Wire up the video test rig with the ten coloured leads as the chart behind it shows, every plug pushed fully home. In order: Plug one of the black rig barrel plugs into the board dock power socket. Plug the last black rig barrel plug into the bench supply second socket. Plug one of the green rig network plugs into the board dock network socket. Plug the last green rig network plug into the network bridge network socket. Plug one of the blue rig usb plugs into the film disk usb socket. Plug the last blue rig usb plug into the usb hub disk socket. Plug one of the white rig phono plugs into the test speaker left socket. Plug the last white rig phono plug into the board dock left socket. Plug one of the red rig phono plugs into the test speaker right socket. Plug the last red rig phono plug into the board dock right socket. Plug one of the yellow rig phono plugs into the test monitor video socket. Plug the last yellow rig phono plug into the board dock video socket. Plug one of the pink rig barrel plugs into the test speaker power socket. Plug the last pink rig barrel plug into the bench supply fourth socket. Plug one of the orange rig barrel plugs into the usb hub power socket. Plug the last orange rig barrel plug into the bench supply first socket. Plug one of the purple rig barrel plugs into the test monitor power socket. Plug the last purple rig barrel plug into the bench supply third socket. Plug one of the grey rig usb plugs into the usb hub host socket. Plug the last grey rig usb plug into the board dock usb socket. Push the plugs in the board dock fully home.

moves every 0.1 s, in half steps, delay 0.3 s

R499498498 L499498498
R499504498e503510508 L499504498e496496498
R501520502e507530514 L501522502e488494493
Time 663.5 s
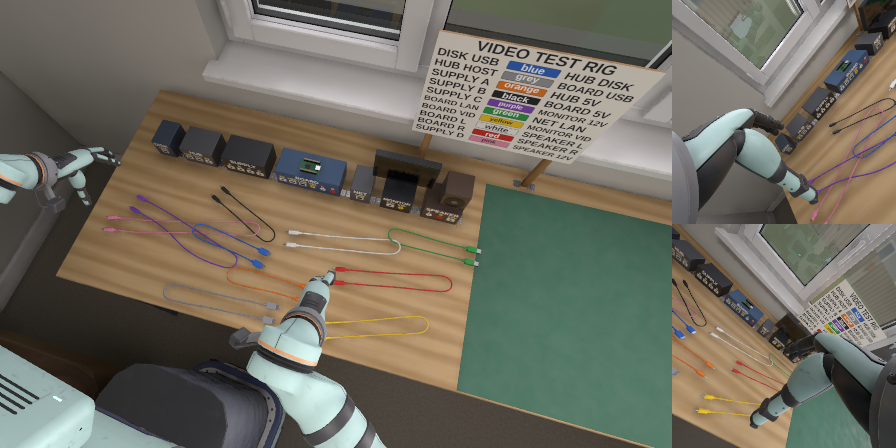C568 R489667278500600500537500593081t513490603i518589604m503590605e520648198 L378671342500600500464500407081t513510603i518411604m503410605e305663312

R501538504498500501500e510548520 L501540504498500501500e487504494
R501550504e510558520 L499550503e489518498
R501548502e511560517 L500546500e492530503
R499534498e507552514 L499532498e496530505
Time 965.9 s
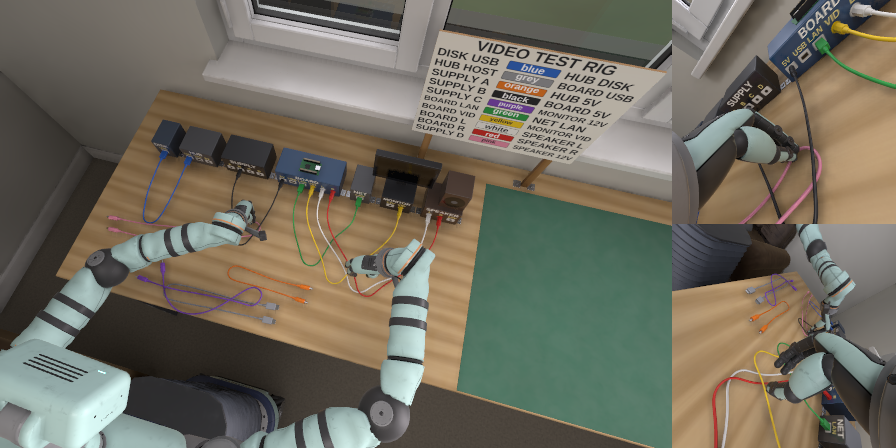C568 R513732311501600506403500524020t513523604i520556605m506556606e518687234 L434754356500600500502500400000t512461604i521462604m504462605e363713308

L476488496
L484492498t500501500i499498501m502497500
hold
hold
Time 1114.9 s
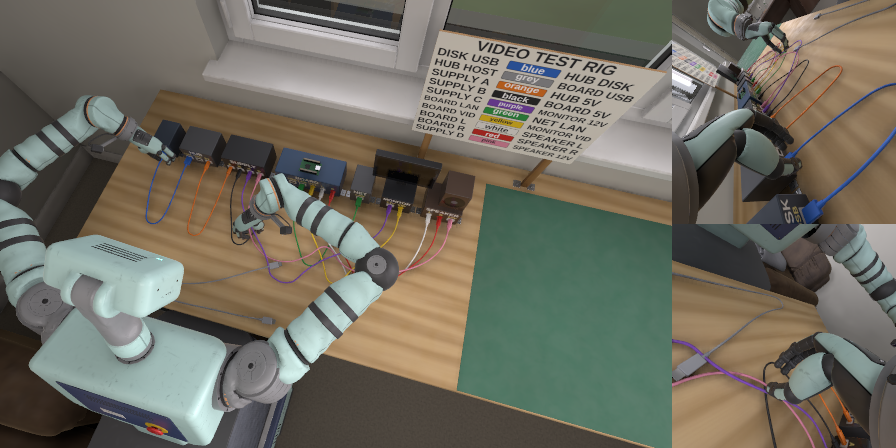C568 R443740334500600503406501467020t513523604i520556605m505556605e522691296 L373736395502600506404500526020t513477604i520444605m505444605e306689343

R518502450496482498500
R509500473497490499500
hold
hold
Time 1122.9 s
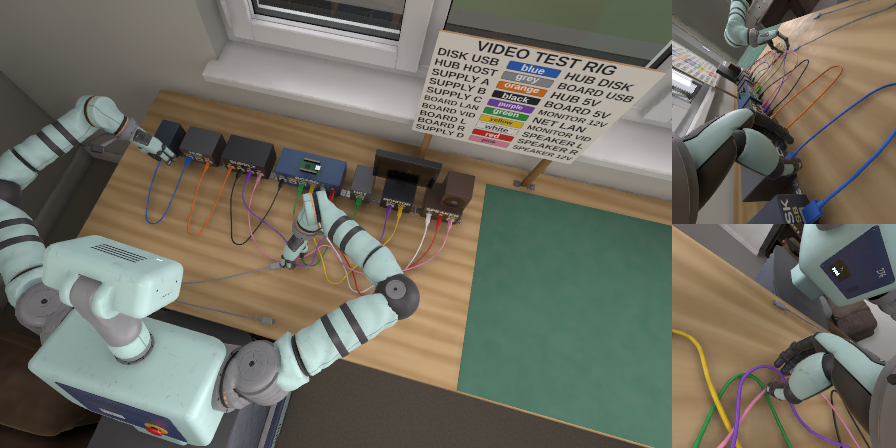C568 R470751325500600500426500433021t513523604i520556605m506556605e528692286 L373736395502600506404500526020t513477604i520444605m505444605e306689343

hold
hold
R499480498t500495500i500505500m500505500
R499460498
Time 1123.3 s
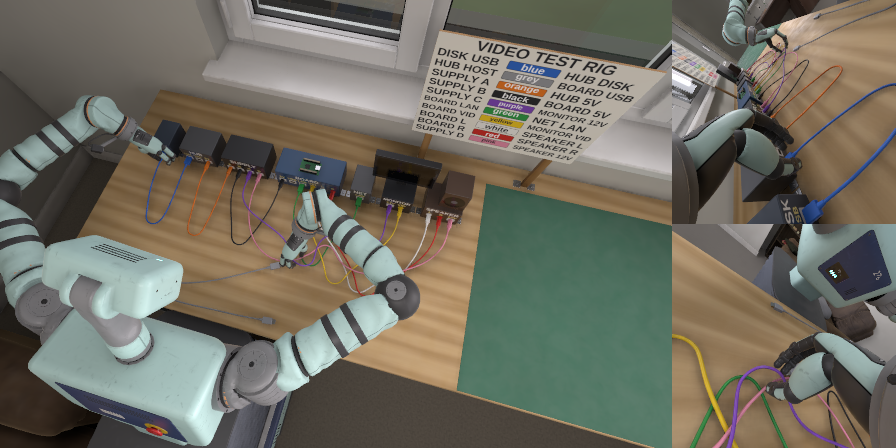C568 R470749325500600500426500433020t513523604i520555605m506556605e528691286 L373736395502600506404500526020t513477604i520444605m505444605e306689343

R501452497m500504500
R501452497
R499454498
R499460498
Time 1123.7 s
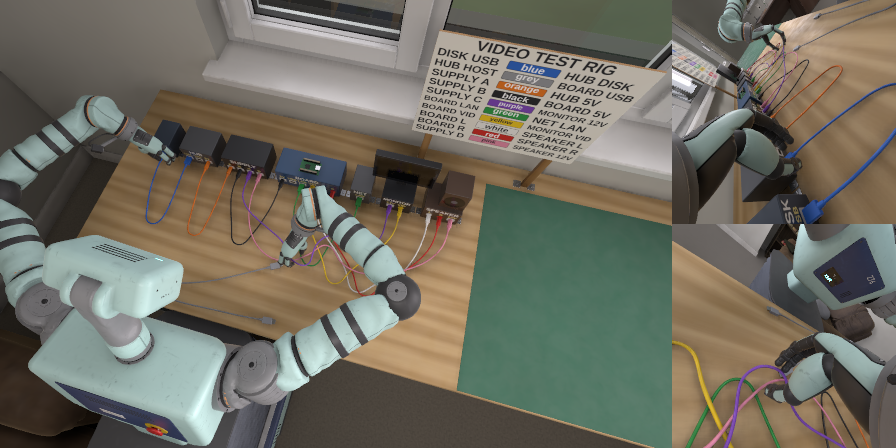C568 R470743325500600500426500433029t513518604i520560605m506561605e528688285 L373736395502600506404500526020t513477604i520444605m505444605e306689343

R501476497
R499490498
hold
hold
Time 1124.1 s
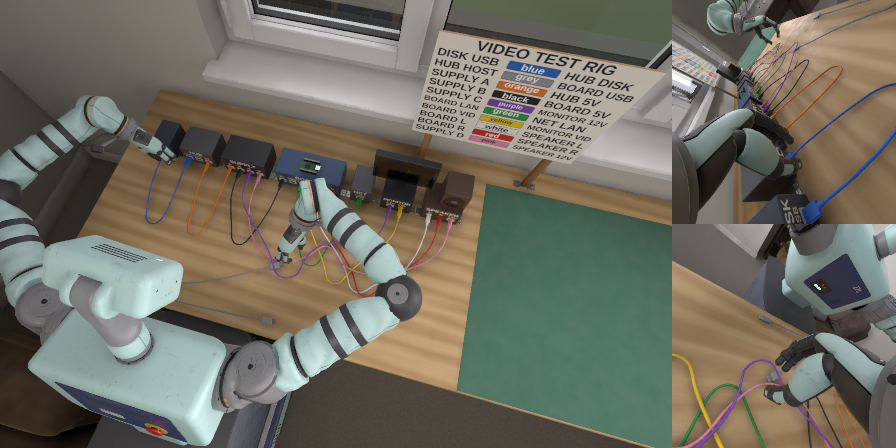C568 R470735325500600500426500433030t513518604i520560605m506561605e528685285 L373736395502600506404500526020t513477604i520444605m505444605e306689343

R501498497
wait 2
B500499500
B500491500
B499477500
B499463501
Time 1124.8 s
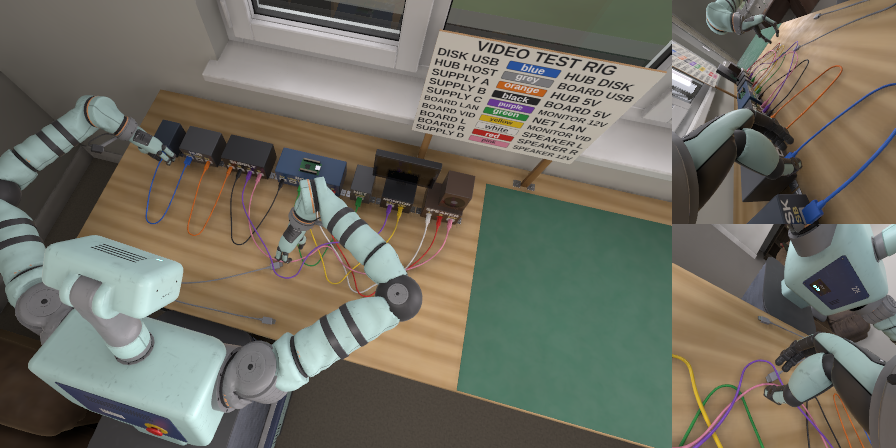C568 R470735325500600500426500433030t513518604i520560605m506561605e528685285 L373736395502600506404500526020t513477604i520444605m505444605e306689343

B498453501
B498449500
B498451500
B499459501
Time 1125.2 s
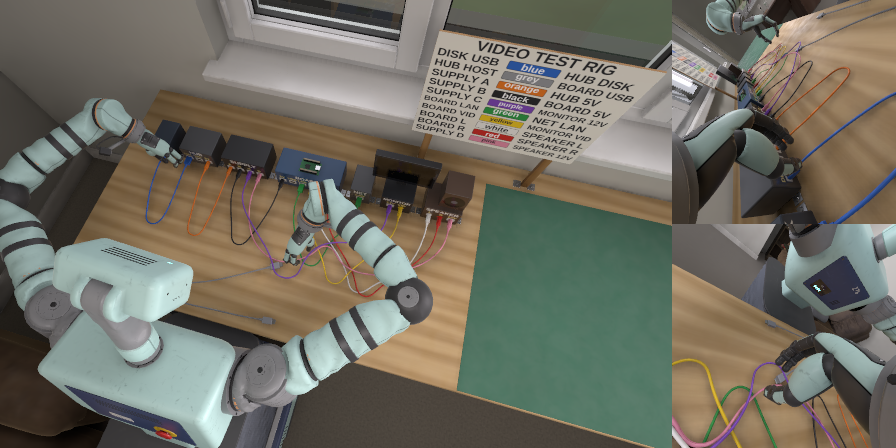C568 R478735323501600500426501433030t513518604i520560605m506561605e537685282 L380736393502600506403501526020t513477604i520444605m505444605e315689340

B499473501
B500488500
hold
hold
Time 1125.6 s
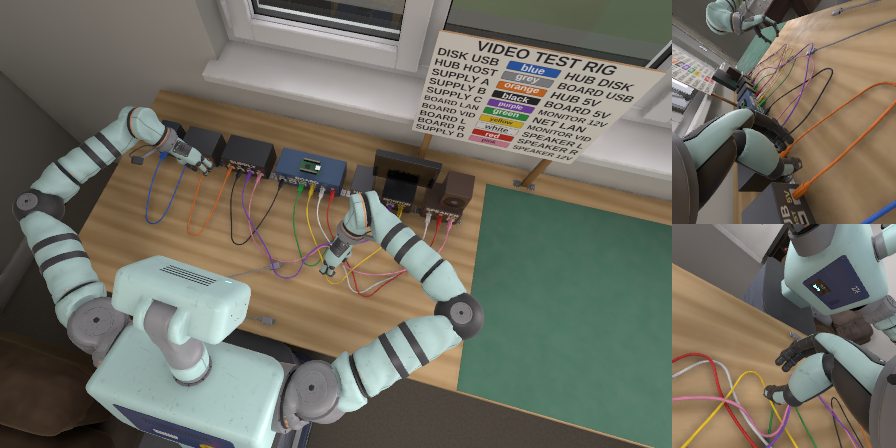C568 R501735316500600500426500432030t513518604i520560605m506561605e559685276 L404735386501600506403500526020t513477604i520444605m505444605e337689333

hold
hold
hold
hold
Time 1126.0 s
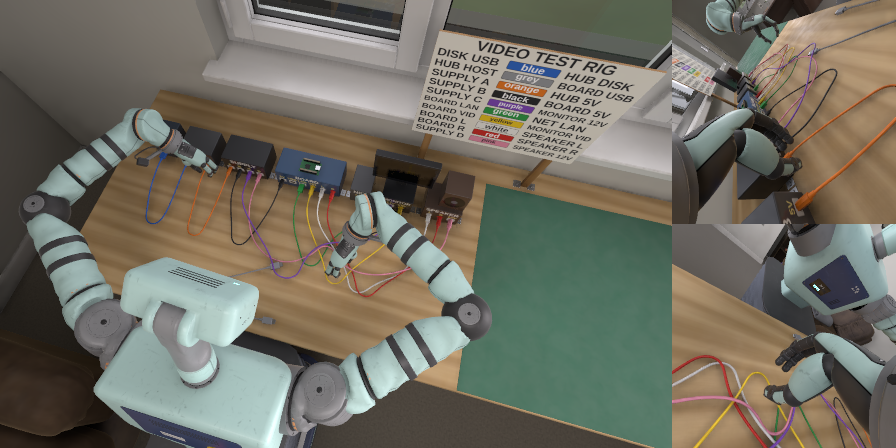C568 R501735316500600500426500432030t513518604i520560605m506561605e559685275 L403736386502600506403501526020t513477604i520444605m505444605e338689333

hold
L511498481500508500500t500503500i500497500m500497500
L525500462500516500500
L539502443498524501500
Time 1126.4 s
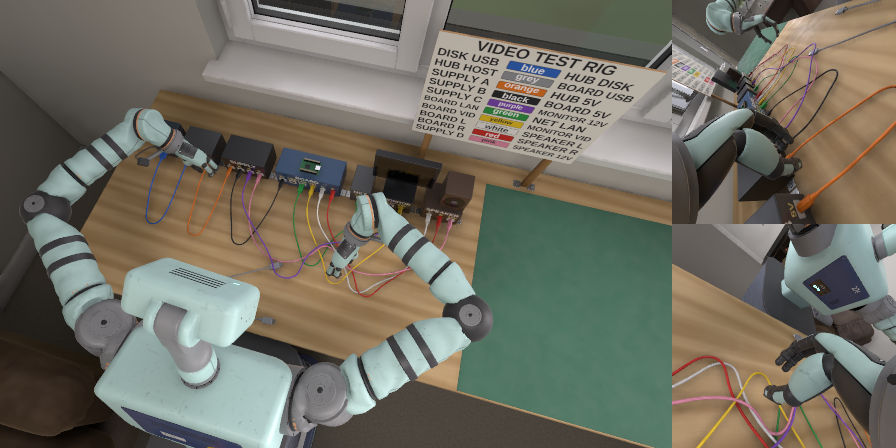C568 R502735315500600500426500432030t513518604i520560605m506561605e559685275 L404736385502600506403500526020t513477604i520444605m505444605e338689333

L551504428498532501500
L560504416498538501500
L566506407497542502500
L568506403497544502500
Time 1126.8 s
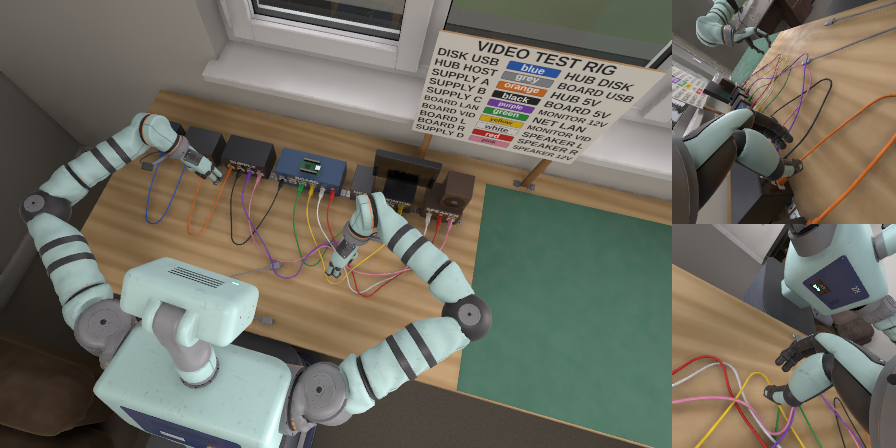C568 R501735316500600500426500432030t513518604i520560605m506561605e559685275 L411736376502600505408500540025t513479604i520442605m505441605e339689334

L568506403498544501500
L568506403497544499500
L568506403496544501500
L568506403497544502500
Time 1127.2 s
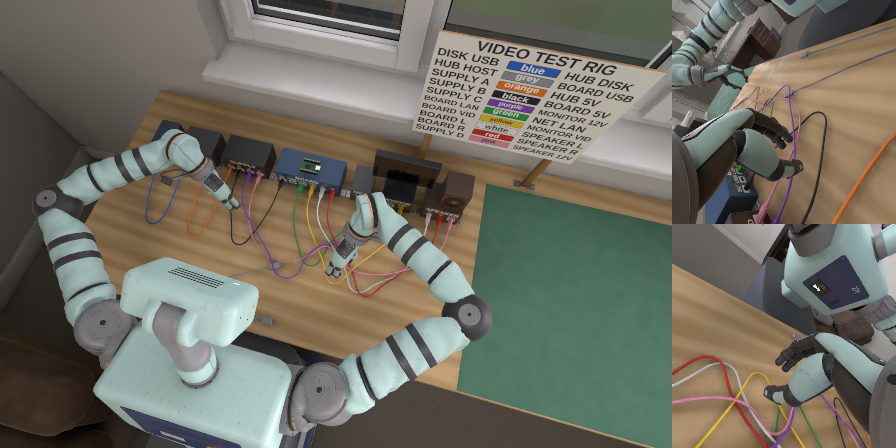C568 R501735316500600500426500432030t513518604i520560605m506561605e559685275 L426738356502600503426499567026t513480604i520442605m505441605e347690339

L567506406498542501500
L561504415498538501500e584504519
L552502426498534501500e580500512
L538502442498526501500
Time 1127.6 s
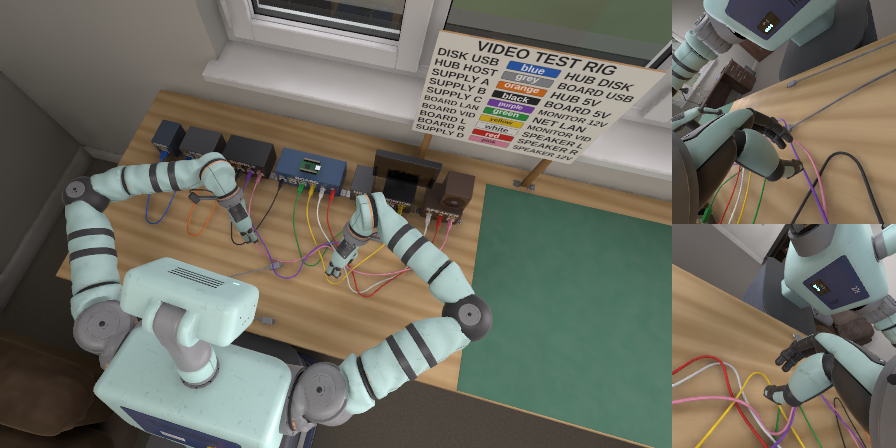C568 R501735316500600500426500432030t513518604i520560605m506561605e559685275 L441740335501600501452499588026t513480604i520442605m505441605e363692345

L526502459500518500500
L512500478
L503498493499502498500
hold
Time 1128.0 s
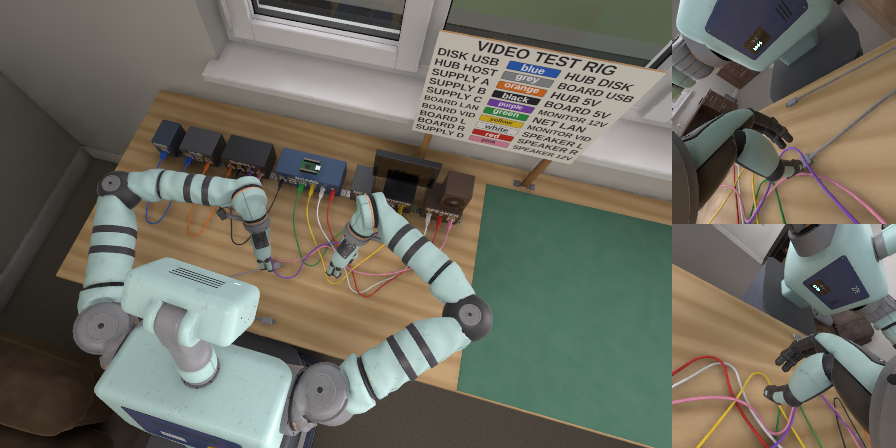C568 R502735315500600500426500432030t513518604i520560605m506561605e559685275 L452742321499600500474500597026t513480604i520442605m505441605e378692347

hold
hold
hold
hold
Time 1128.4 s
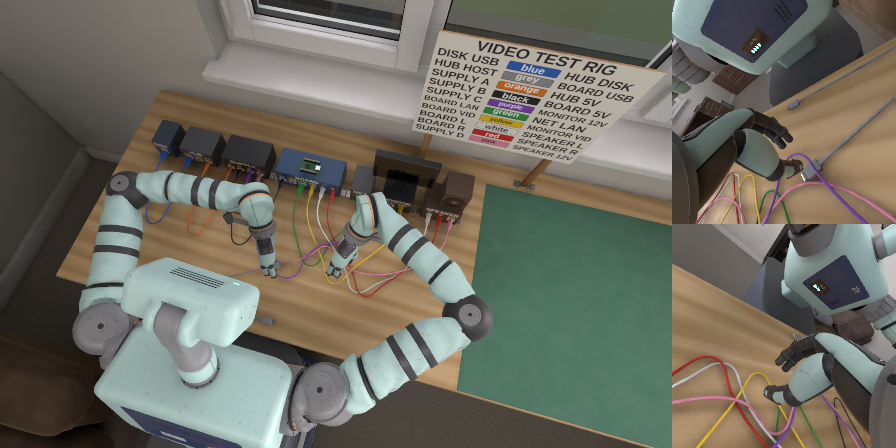C568 R502735316500600500426500432030t513518604i520560605m506561605e559685275 L453742319500600500476500597026t513480604i520442605m505441605e379693347

hold
hold
L494498499
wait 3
L488512503t500498500
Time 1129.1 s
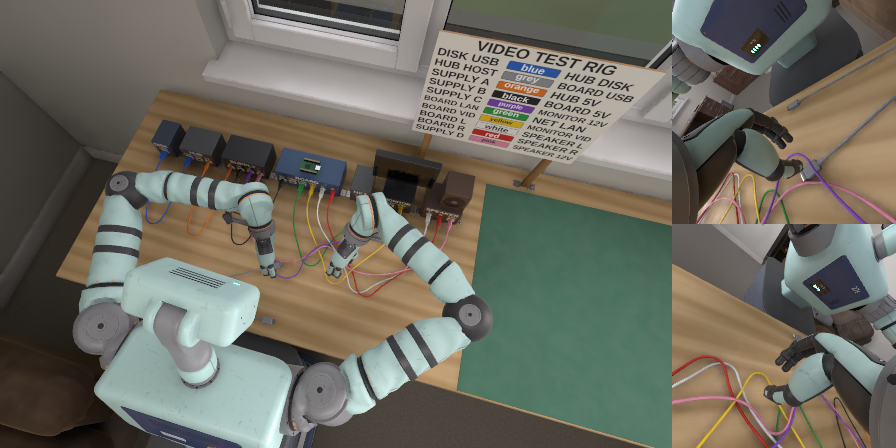C568 R502735316500600500426500432030t513518604i520560605m506561605e559685275 L453742319500600500476500597026t513480604i520442605m505441605e378693347

L477528505500502500500t500493499i500502500m500502500
L473536506t500498500i500500501m500500501
L474538505t500494499i500503500m500502500
L484534501t500503500i500501500m500501500
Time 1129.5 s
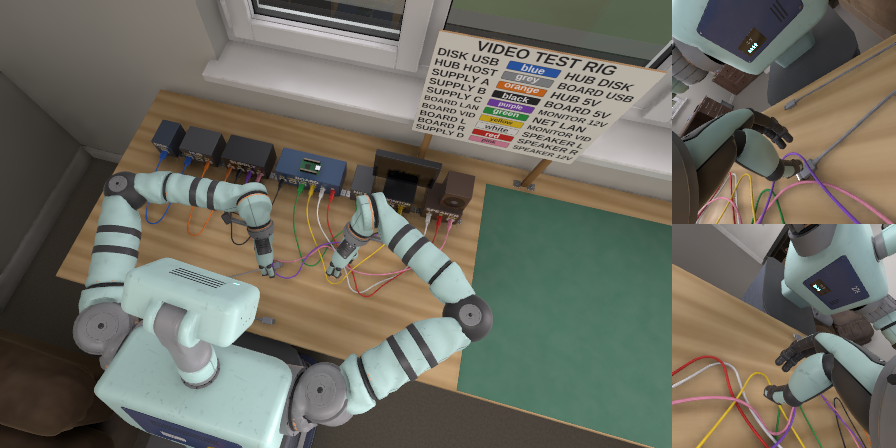C568 R502735315500600500426500432030t513518604i520560605m506561605e559685275 L451745320500600500477500597024t513478604i520442605m505441605e376694347

L496530501m500501500
L507516500
L514504500
L516502502
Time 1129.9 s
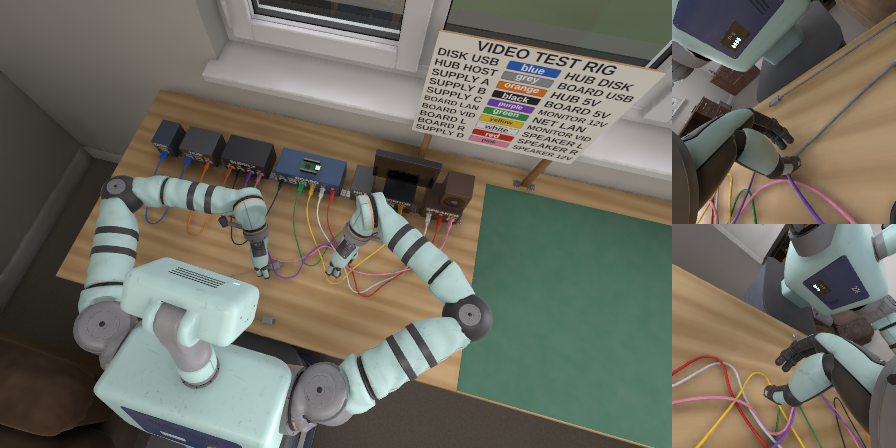C568 R502735316500600500426500432030t513518604i520560605m506561605e559685275 L447754321500600500477500597021t513477604i520444605m505443605e373698347

L513504501
L507502500
Li500499500
hold
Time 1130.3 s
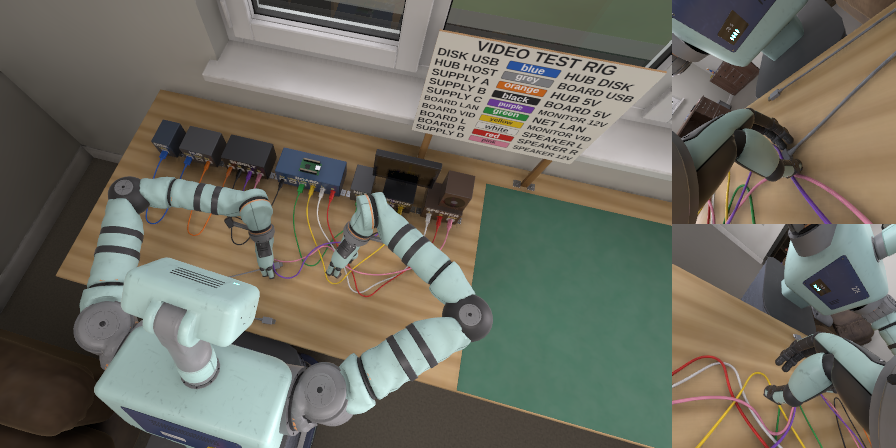C568 R502735315500600500426500432030t513518604i520560605m506561605e559685275 L451755322500600500477500597023t513479604i520444605m505443605e377699347

hold
Lt499500501
hold
Lt498500501
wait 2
L500502500t497501500
L503502501
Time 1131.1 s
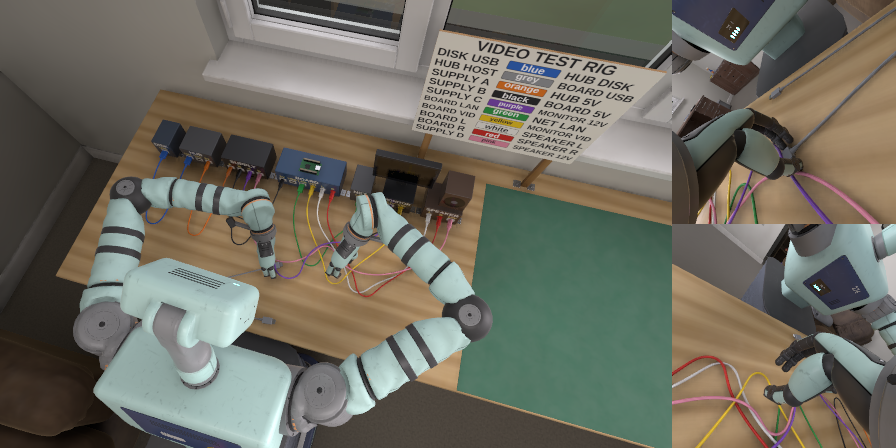C568 R502735315500600500426500432030t513518604i520560605m506561605e559685275 L451755322500600500477500597022t514478605i520443605m505443605e377699347

L504502499
L504502499
Lt496502500
L502502499
hold
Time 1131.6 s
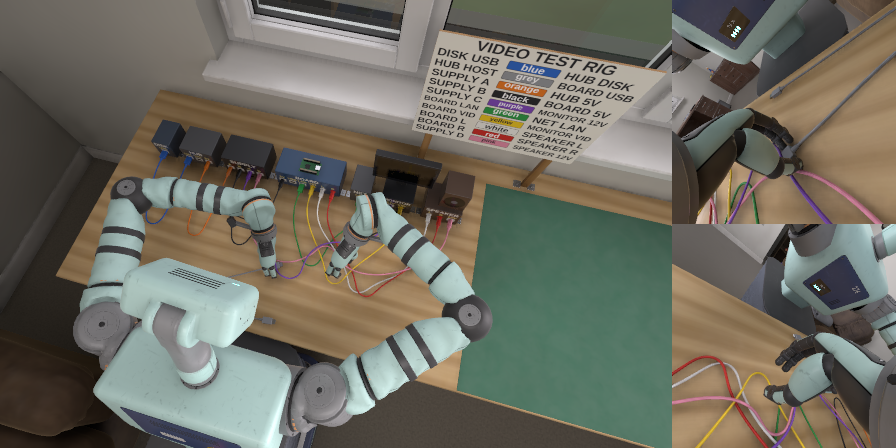C568 R501735315500600500426500432030t513518604i520560605m506561605e559685275 L452755322500600500477500597022t514478605i520443605m505443605e378699347

Lt495502500
hold
hold
Lt496502500
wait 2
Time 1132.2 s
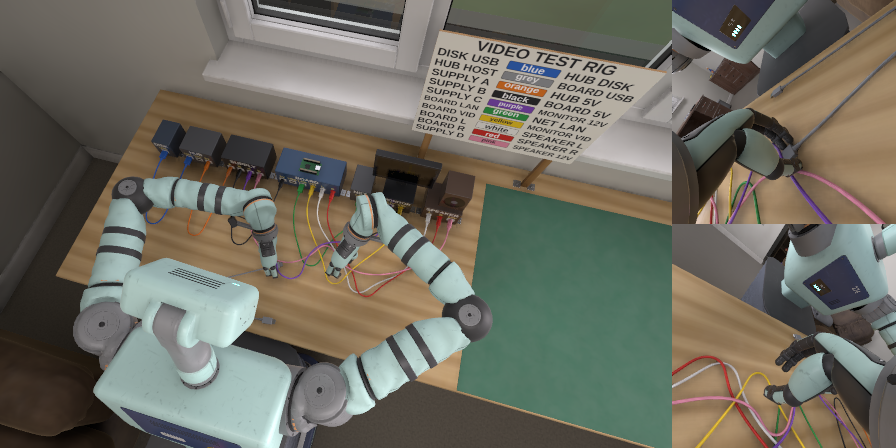C568 R502735315500600500426500432030t513518604i520560605m506561605e559685275 L452755322500600500477500597023t512478605i520443605m505443605e378699347

Lt499496500i500504500m500505500
Lt500495500
Li500505500m500505500
Lt500494500i500505500m500505500
Lt500493500i500505500m500505500
L498502497i500505500m500505500
Lt500493498i500502499m500503499
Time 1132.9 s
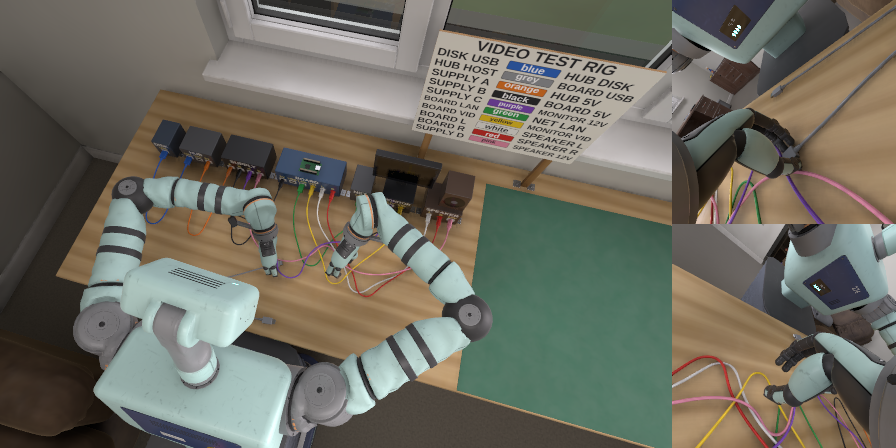C568 R502735316500600500426500432030t513518604i520560605m506561605e559685275 L452755322500600500477500597016t513477605i520448605m505448605e378699347

Lt501483495i499507498m499507497
Lt502475491i498510496m499511495
Lt502473490i498511496m499512494
L493500497
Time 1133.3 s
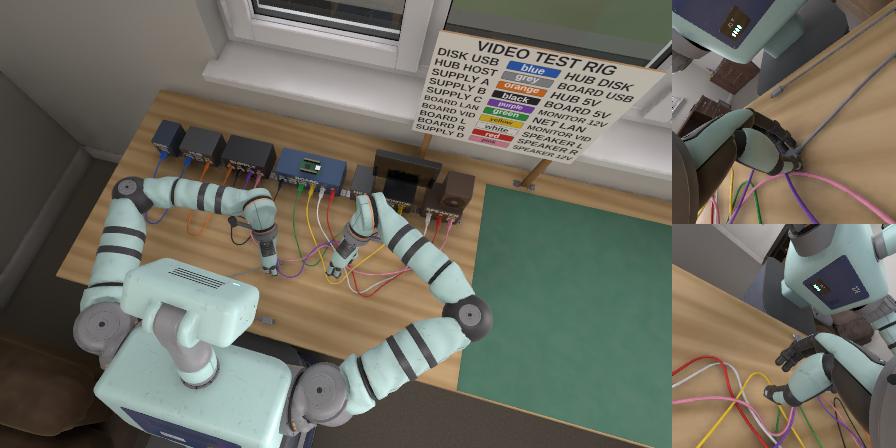C568 R502735315500600500426500432030t513518604i520560605m506561605e559685275 L452755322500600500477500597013t513476606i520450605m505451606e378699347

L487496494
L476494492t502476491
L466492491t501479492i498507497m500511495
L457494490t501482494i498506498m500509496
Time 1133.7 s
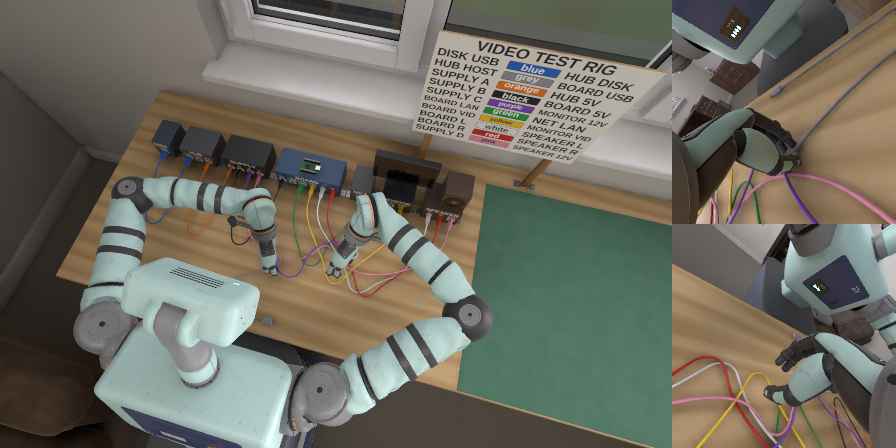C568 R502735316500600500426500432030t513518604i520560605m506561605e559685275 L451755322500600500477500597009t513473605i520453605m505450606e377699347

L454494487t501481494
L454494487t501479492i498508497m499511495
L457496490t501477492i498509497m499512495
L468498492t501477491i498510496m499513494
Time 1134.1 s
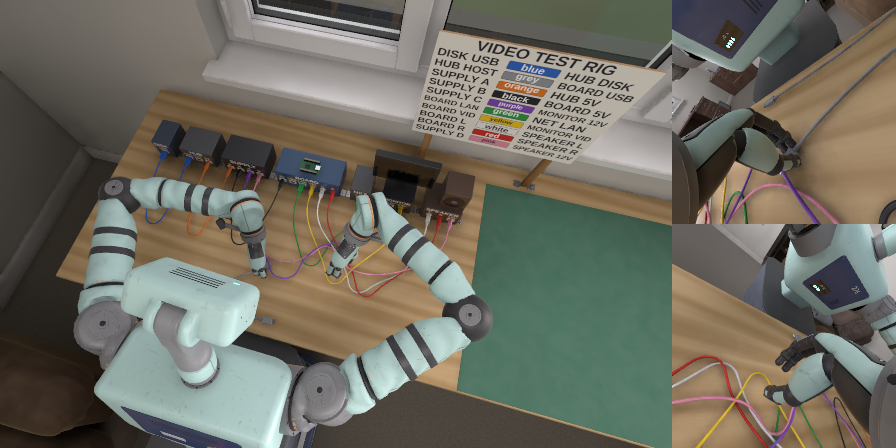C568 R502735315500600500426500432030t513518604i520560605m506561605e559685275 L443754320500600500477500597010t514473605i520452605m506450606e369698346

L485498495
Lt501480493i498509497m498512495
Lt501483494i498507497m498510495
hold
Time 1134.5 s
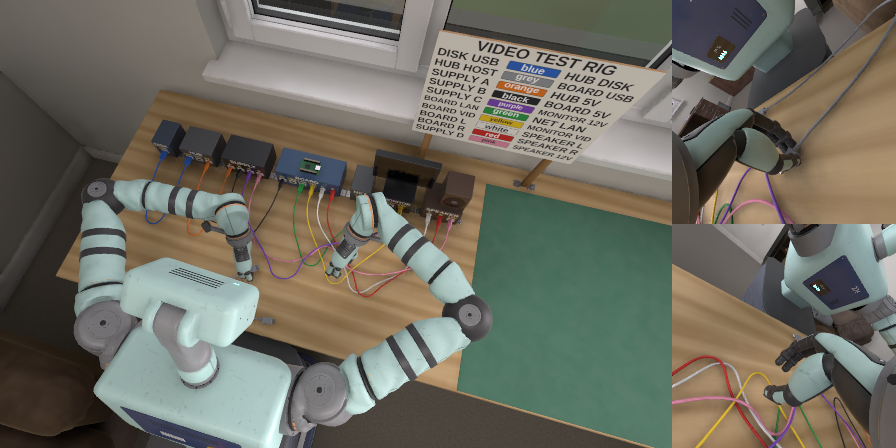C568 R501735315500600500426500432030t513518604i520560605m506561605e559685275 L436754318500600500477500597009t514473605i520452605m507450606e362698345

Li498507497
Lt500483494
hold
hold
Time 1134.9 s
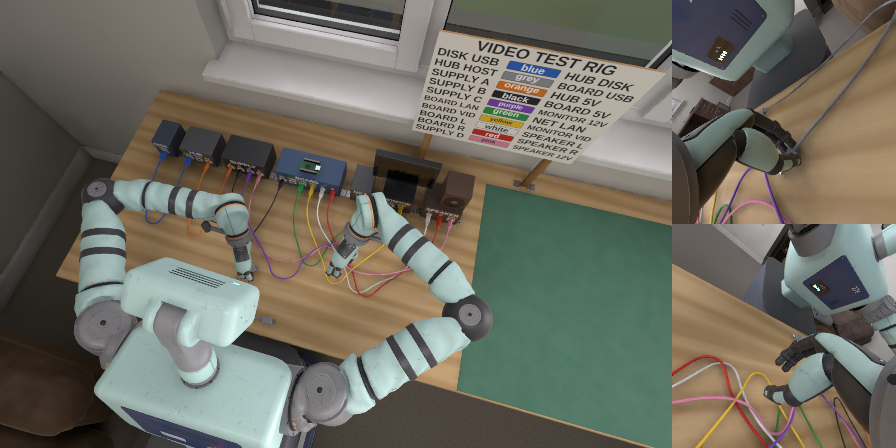C568 R502735316500600500426500432030t513518604i520560605m506561605e559685275 L436754318500600500477500597009t514473605i520452605m505450606e362698345

L499478498
L495456503
L483446521500492500500
L469444540500482500500
L454452561500472500500t499482494
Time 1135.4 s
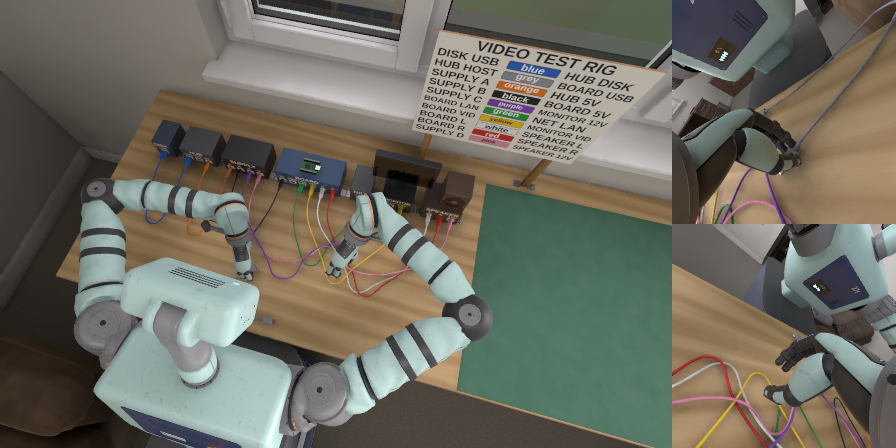C568 R502735316500600500426500432030t513518604i520560605m506561605e559685275 L436751319500600500477500597009t514473605i520452605m505450606e362695345

L442460579502466499500t500480493i498509497m500511495
L437464587502464499500t500478492i498510497m500512495
L437466587500464500500t500477491i498510496m500512494
L435474588500462500500
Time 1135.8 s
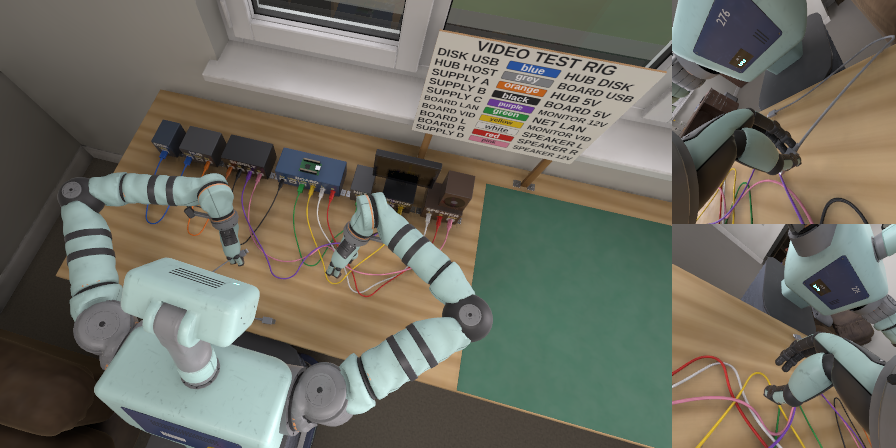C568 R502735315500600500426500432030t513518604i520560605m506561605e559685275 L430741327500600500464500593009t514473605i520452605m505450606e352690341

L435484590502462499500
L435496590503462501500
L435506590503462501500
L436516589503462501500
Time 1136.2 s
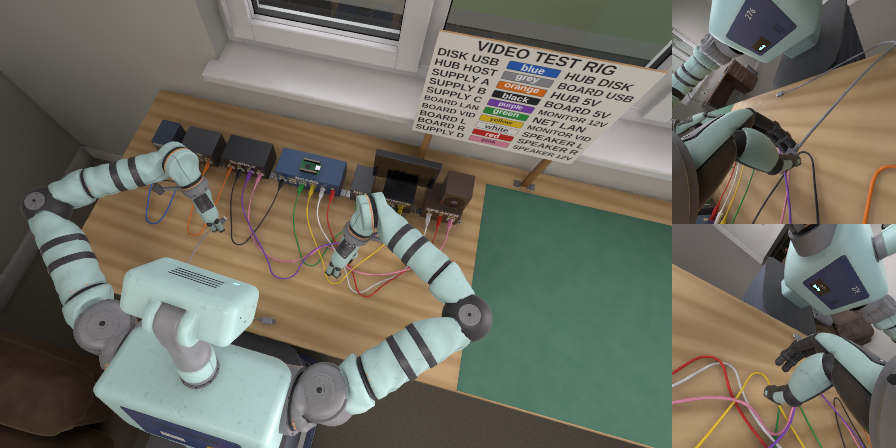C568 R501735316500600500426500432030t513518604i520560605m506561605e559685275 L414734349502600501437501577009t513473605i520452605m506450606e337686332

L438524588503462501500e497508499
L440528584503464501500
L444530579503466501500
L458534568503474501500
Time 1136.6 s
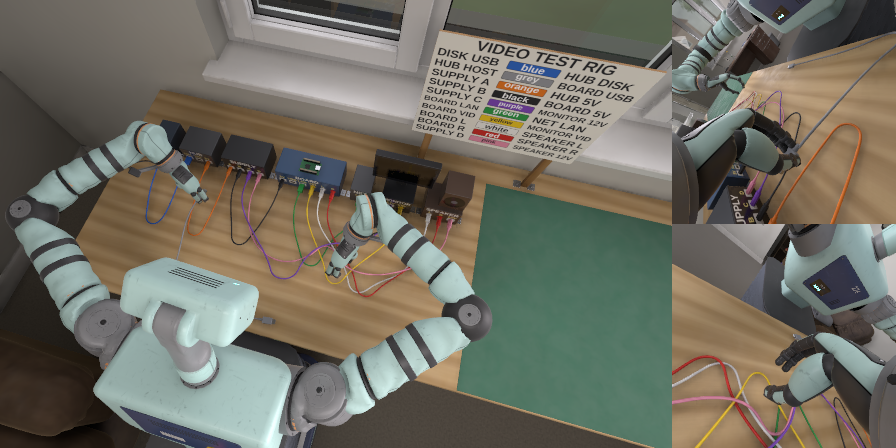C568 R501735316500600500426500432030t513518604i520560605m506561605e559685275 L399736370502600502417501556009t513473605i520452605m506450606e333688329

L473536554503482501500
L489536538501490502500
L501532523501496502500
L504520509
